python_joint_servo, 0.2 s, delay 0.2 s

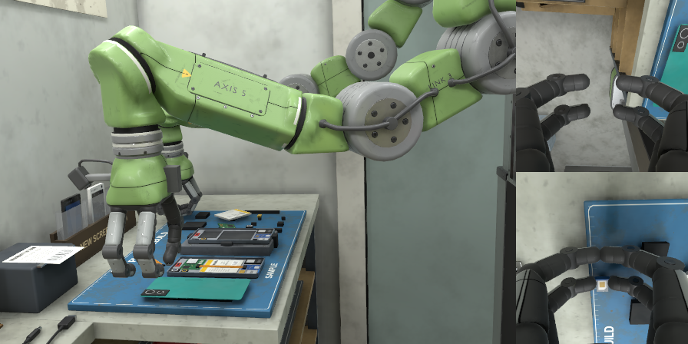R joints 2 31 21 41 32 -113 -146, 629 -241 20, 0 -9 -100, -100 -1 0, 0, tips 18 -8 130, 18 5 130, -18 14 131, -18 -14 131. L joints 20 -19 72 59 59 -146 130, 457 333 110, 0 0 -100, 2 -100 0, 25, tips 18 21 130, 18 -20 131, -18 -20 130, -18 21 131. Torso joints 787. Base. Camera 195 910 349, 19 -96 -19, -98 -19 -5
right.servo_j([0.039, 0.539, 0.363, 0.719, 0.559, -1.975, -2.542])
right.gripper.move(0.000)
right.move_thumb(0.018, -0.008, 0.130)
right.move_index(0.018, 0.005, 0.130)
right.move_middle(-0.018, 0.014, 0.131)
right.move_ring(-0.018, -0.014, 0.131)
left.servo_j([0.349, -0.334, 1.254, 1.036, 1.025, -2.549, 2.268])
left.gripper.move(0.025)
left.move_thumb(0.018, 0.021, 0.130)
left.move_index(0.018, -0.020, 0.131)
left.move_middle(-0.018, -0.020, 0.130)
left.move_ring(-0.018, 0.021, 0.131)
torso.move(0.787)
base.move(0.000, 0.000, 0.000)

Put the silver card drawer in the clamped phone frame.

right.servo_j([-0.022, 0.261, 0.663, 0.835, 0.723, -2.238, -2.079])
right.move_thumb(0.018, -0.006, 0.129)
right.move_index(0.018, 0.002, 0.129)
right.move_middle(-0.018, 0.010, 0.129)
right.move_ring(-0.018, -0.011, 0.129)
left.servo_j([0.351, -0.327, 1.232, 1.060, 1.040, -2.567, 2.281])
left.gripper.move(0.024)
left.move_thumb(0.018, 0.020, 0.131)
left.move_index(0.018, -0.020, 0.130)
left.move_middle(-0.018, -0.021, 0.130)
left.move_ring(-0.018, 0.021, 0.130)
